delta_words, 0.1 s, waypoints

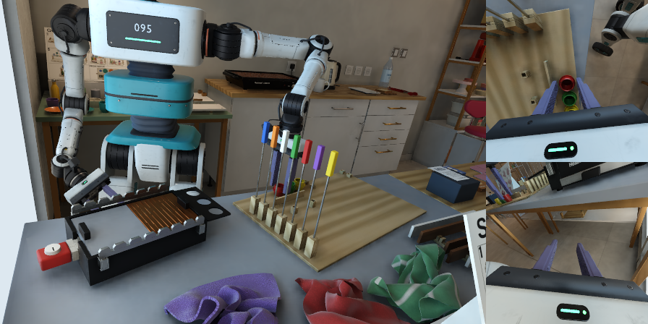R -310 565 828, 84 39 -39, -54 43 -73, 50. L 168 440 896, 0 100 0, -61 0 79, 48. Base. Camera 1241, 4 38 92, 99 -11 0

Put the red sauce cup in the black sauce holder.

R right 0 tipaway 0 L up 1 tipaway 0 B500500501
